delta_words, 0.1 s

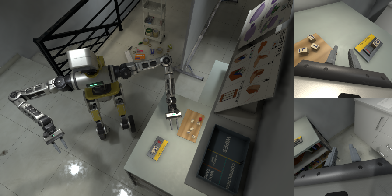R -574 1206 370, 48 57 -67, -81 0 -58, 36. L 164 1355 564, 13 56 -82, -99 0 -15, 33. Base. Camera 1439, -3 85 52, 100 3 0

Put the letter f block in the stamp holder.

R right 0 L right 37 down 4 away 14 ccw 8 B500500500
